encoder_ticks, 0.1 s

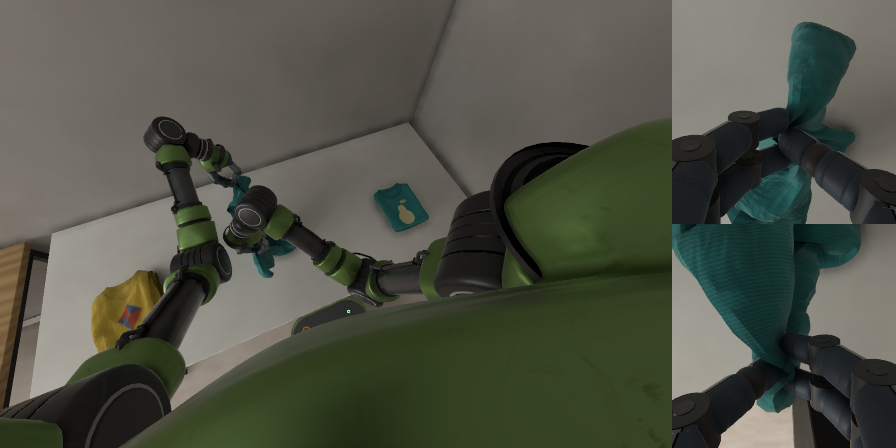R joints -41 10 116 28 -96 140, 393 112 251, 3 0 -100, 1 -100 0, 0, tips 0 -6 146, 12 6 148, -12 5 146. L joints -2 36 78 43 -108 107, 661 130 267, 0 0 -100, -2 -100 0, 0, tips 0 6 145, 12 -6 148, -12 -2 145. Torso joints 704. Base. Camera 91 -23 907, 39 -17 -90, -39 -92 0
1583,2162,3371,2369,958,3646,0,0,-6,146,12,6,148,-12,5,146,2025,2459,2938,2532,820,3261,0,0,6,145,12,-6,148,-12,-2,145,704,0,0,2048

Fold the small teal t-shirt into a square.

1582,2164,3375,2369,953,3649,0,0,22,129,12,-18,135,-12,-15,135,2025,2461,2943,2534,816,3265,0,0,-19,130,12,18,135,-12,15,136,720,0,0,2048
